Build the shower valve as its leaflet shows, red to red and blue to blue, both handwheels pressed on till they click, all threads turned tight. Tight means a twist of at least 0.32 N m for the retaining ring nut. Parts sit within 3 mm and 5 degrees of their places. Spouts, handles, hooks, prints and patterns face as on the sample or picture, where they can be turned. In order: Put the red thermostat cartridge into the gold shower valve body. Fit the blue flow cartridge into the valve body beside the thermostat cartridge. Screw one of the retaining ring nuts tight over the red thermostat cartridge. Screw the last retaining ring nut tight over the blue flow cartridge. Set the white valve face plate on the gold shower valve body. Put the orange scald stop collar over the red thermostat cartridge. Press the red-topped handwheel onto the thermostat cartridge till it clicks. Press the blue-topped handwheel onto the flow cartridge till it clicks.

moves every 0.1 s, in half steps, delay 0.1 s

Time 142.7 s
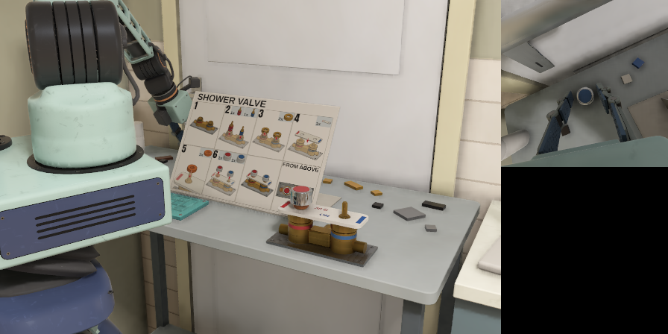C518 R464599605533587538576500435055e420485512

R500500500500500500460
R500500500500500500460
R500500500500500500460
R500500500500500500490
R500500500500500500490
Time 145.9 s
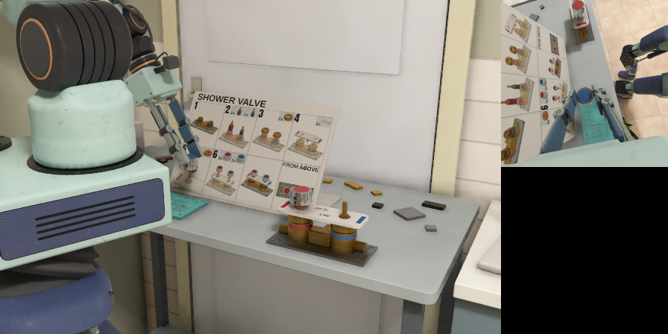C518 R472574520543587477452500412037e397459484

R584484439499510499500
R584484439499510499500
R584484439499510499500
R583484440499510499500
R585484440499510499500
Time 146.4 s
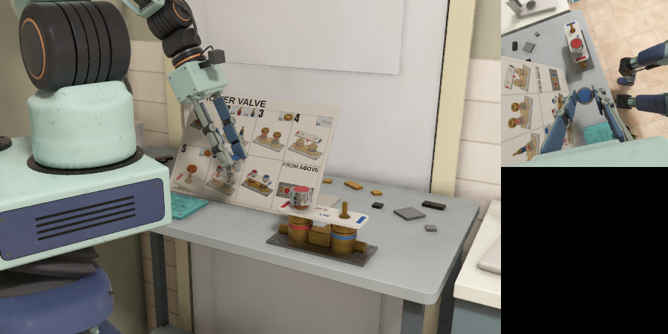C518 R495570503540587472443500418037e410453488

R584486439499508499500
R587486439501508499500
R587488439500508497500
R587492441499506499500
R587496444499504499500
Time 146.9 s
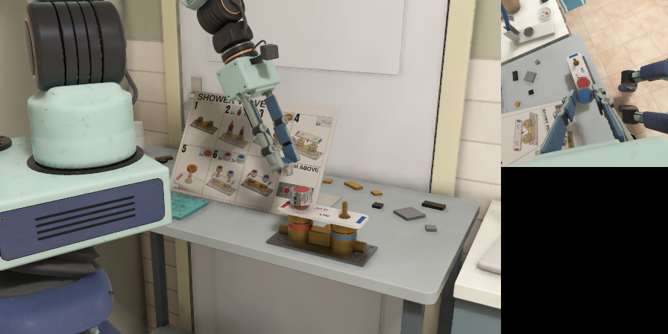C518 R518567486538587468437500422037e429449492

R587506447
R584516450
R561530464501500499500
R535538480
R514526494
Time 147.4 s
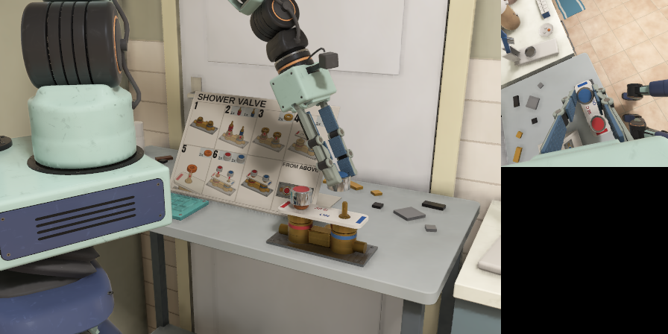C518 R539571473538587468436500424037e449451495

hold
R497500500
hold
hold
R500502500
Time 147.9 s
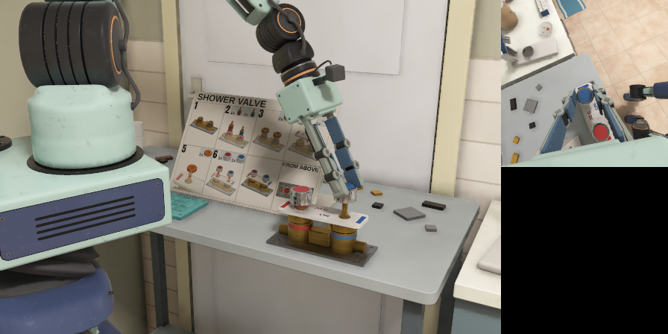C518 R539574473538587468436500423037e450452496

R501506501
R500514500
R499518499
R499520499
R497522500499502501500
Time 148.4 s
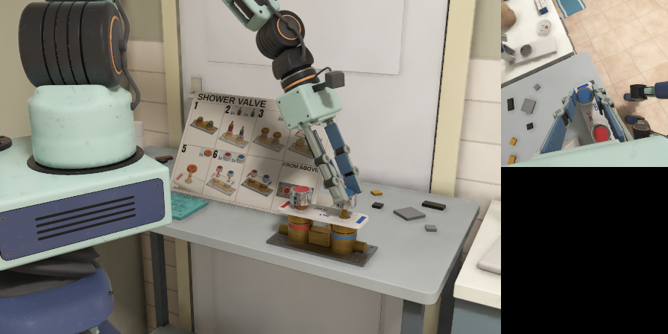C518 R539578473538587468436500423037e451454498

R497524500
R496524499
hold
R496522499
hold
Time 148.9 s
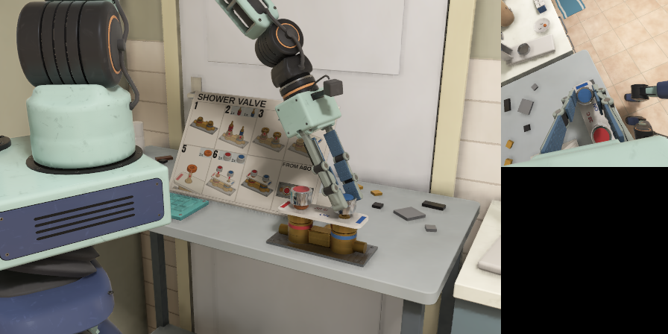C518 R539580473539586467435500424037e452456500

hold
R499510499
R501504499500498503515
R503502500
hold
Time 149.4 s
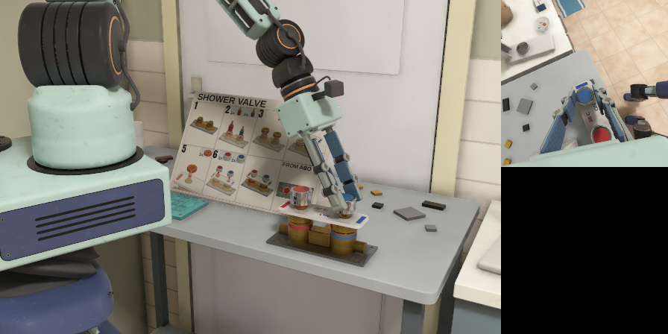C518 R540580473538586467436499423050e452456499

R500498500
hold
hold
R499496499509500511500
R499490499518500522500
R504486498524500527500
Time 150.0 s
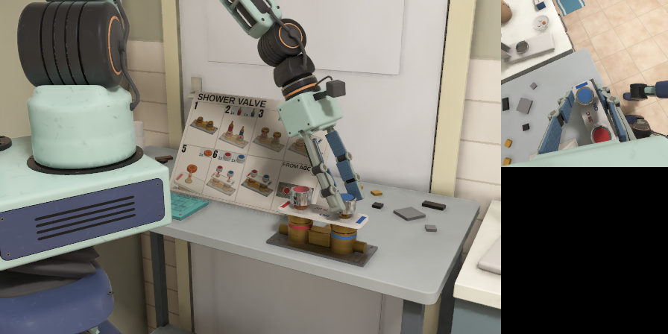C518 R539579473533590471436499423052e459449492

R503488500524500527500
R501488501522500526500
R500488500522500526500
R501488499524500527500
R501490499522502526500
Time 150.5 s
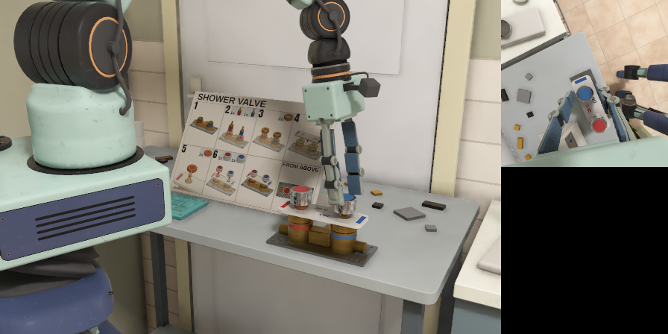C518 R539576472509599491436499423052e477440472

R501494501513500515500
hold
R499500501501500501500
R501500499500502500468
hold
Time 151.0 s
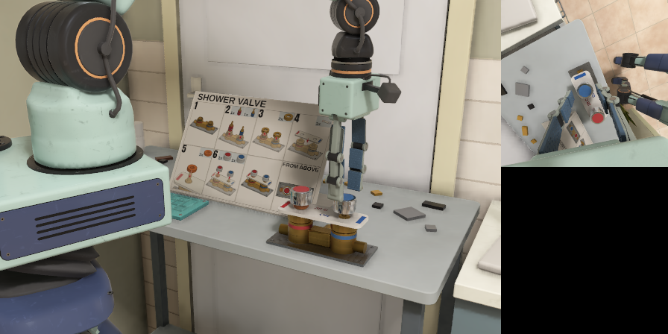C518 R540575472500600500436500423052e481439468

hold
hold
hold
hold
hold
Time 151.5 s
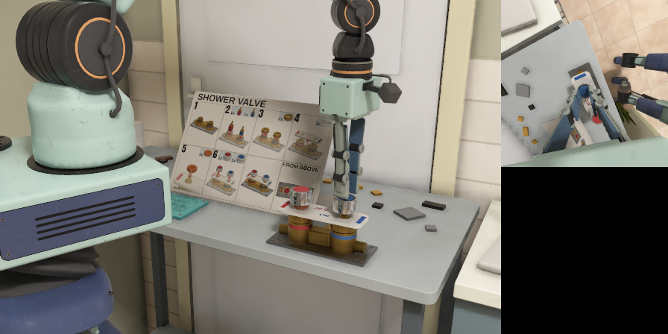C518 R540575472500600499435500424020e481440468

hold
R499506499
R497512500
R497514500
R497514500
R497518500500500503500
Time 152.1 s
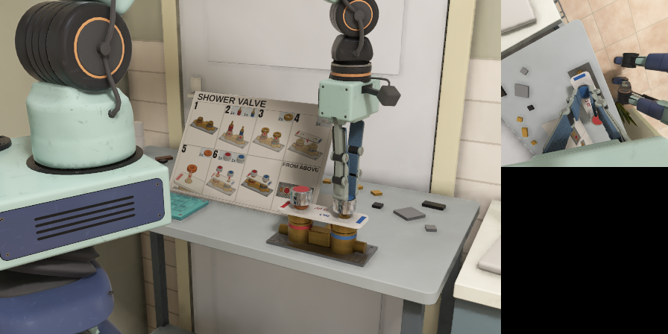C518 R540576472500600500435500424020e482440468

R496524499
R494528497
R493532499497498503500
hold
R491532498
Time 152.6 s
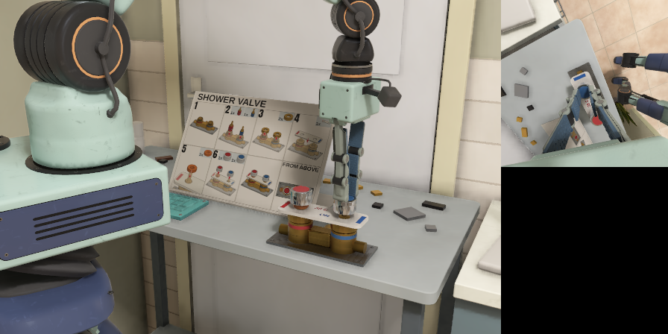C518 R540577472500600499436499423020e483440469

hold
hold
R496512499499500501500
R499494501500500500500
R499492501
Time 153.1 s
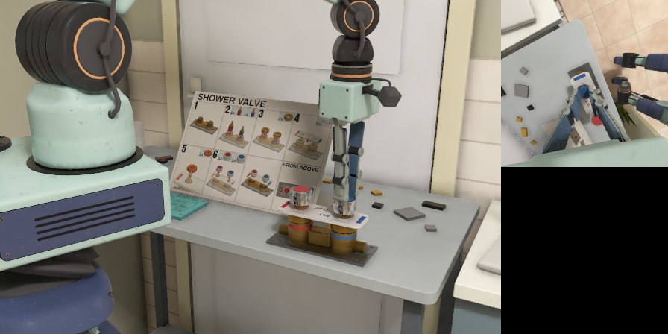C518 R540576472500600500436500423020e482440468

R500492500
hold
hold
R496478499500500500540
R490456496500500500540
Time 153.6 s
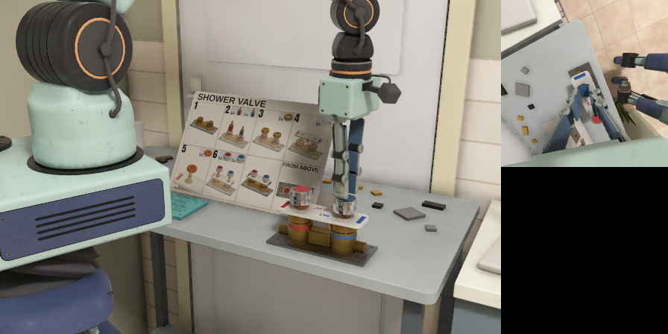C518 R539574472500600500436500424022e480439467

R475438488500500500540
R464434483500500500540
R462452482500500500540
R470478486499500501532
R483496492
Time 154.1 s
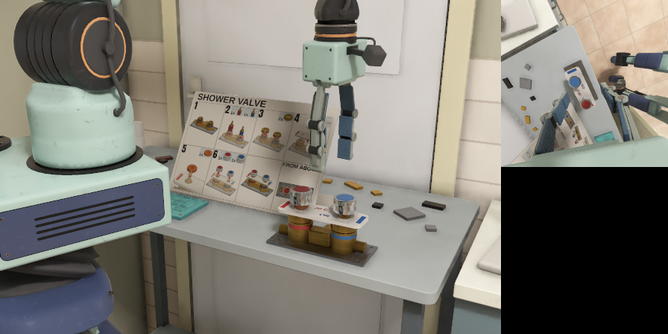C518 R531560468500600500436500423087e468430457

hold
hold
R500500500500500500500
hold
R500500500
hold
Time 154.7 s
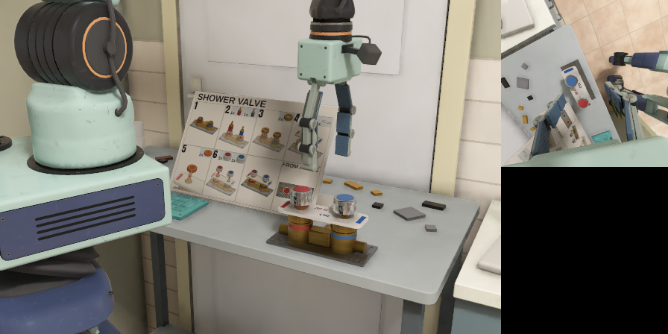C518 R530560468500600500436500423090e468430457

hold
hold
hold
hold
hold
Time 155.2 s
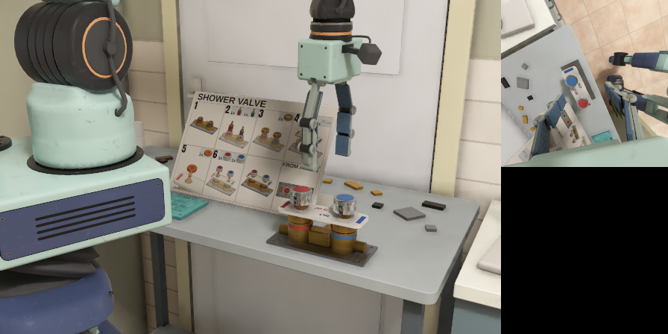C518 R530560468500600500436500423090e468430457

hold
hold
hold
hold
hold
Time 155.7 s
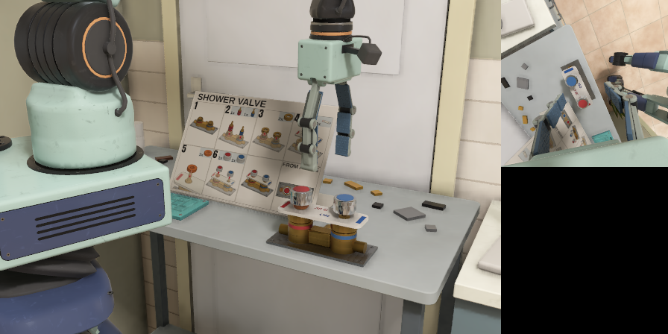C518 R530560468500600500436500423090e468430457

done
